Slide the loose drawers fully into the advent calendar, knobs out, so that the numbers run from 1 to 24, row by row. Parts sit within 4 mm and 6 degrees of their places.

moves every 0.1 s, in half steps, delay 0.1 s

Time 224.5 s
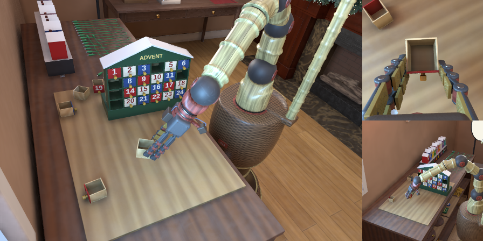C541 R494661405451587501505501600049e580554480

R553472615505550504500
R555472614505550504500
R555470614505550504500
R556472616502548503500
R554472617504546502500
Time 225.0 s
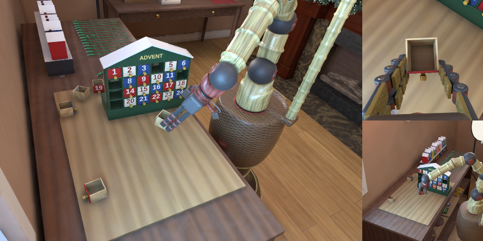C541 R508654433453585523545501589049e590548494

R554472617504546502500
R556470616504544502500
R554470617505540504500e535494556
R550472621506536501500e538496559
R538474622506532501500e537496558
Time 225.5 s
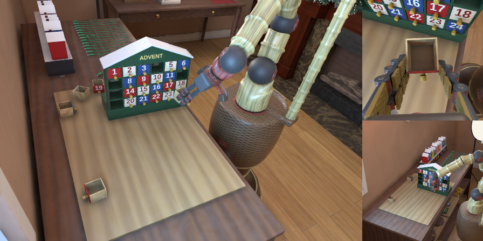C541 R522648462462583540574501567049e601545510

R516480606504522499500e531496544
R496488584503514500500e521498527
R486494554e511500511
R488496530e505500504
R493496513e500500500
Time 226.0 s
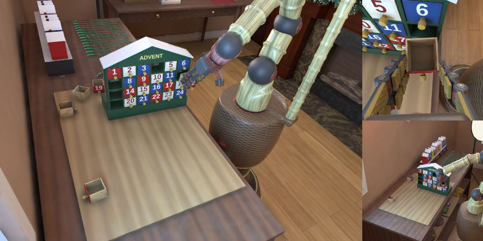C541 R524645483468582547583500556049e609544521

Re499500498
hold
hold
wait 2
R498498507499500498500
R497500512498502497500
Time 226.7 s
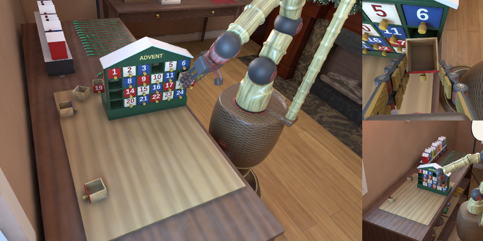C541 R523645484468582547583500556049e609544521

R495500514
R500500513
R503502510
R503502510499502498500
R497498510496504495500
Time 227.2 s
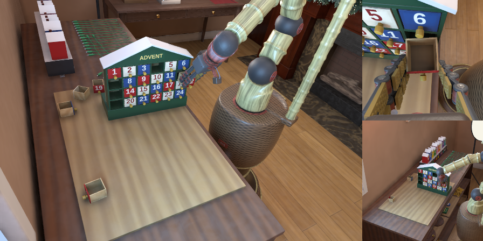C541 R523646486469583546583500556049e610544522

R494496512494508495500
R493494513494510495500
R494494512495510496500
R493494510495508496500
R493494510495508496500
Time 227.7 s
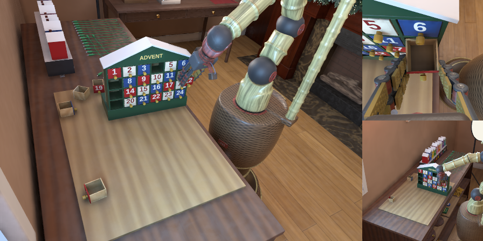C541 R521645488475586544586500551049e610544522

R494494512495508496500
R494494512495508496500
R494494512495506496500
R494494512495508496500
R493494510495508496500
